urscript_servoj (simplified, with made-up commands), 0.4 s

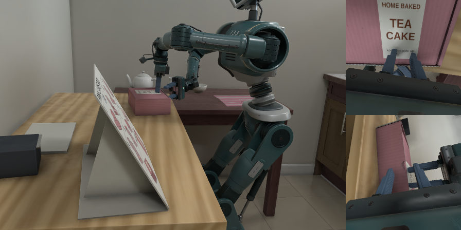R joints 59 66 -111 130 -75 -35 38, 380 -96 67, 67 74 -10, 7 7 100, 44. L joints 96 -3 -100 82 93 -80 82, 423 -99 83, 8 0 -100, -5 -100 0, 30. Torso joints 385. Base. Camera 531 1420 405, -12 -95 -28, -99 11 3
right: servoj([1.0317, 1.1489, -1.9314, 2.2707, -1.3080, -0.6046, 0.6663])
right: rq_move(153)
left: servoj([1.6701, -0.0514, -1.7462, 1.4364, 1.6175, -1.3990, 1.4314])
left: rq_move(185)
set_torso([0.385])
set_base([0.000, 0.000, 0.0000])

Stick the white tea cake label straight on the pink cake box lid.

right: servoj([1.0445, 1.1441, -1.9693, 2.2859, -1.3142, -0.6443, 0.6468])
right: rq_move(154)
left: servoj([1.7548, -0.0234, -1.6755, 1.4603, 1.7096, -1.4705, 1.4248])
set_base([0.000, 0.000, -0.0001])
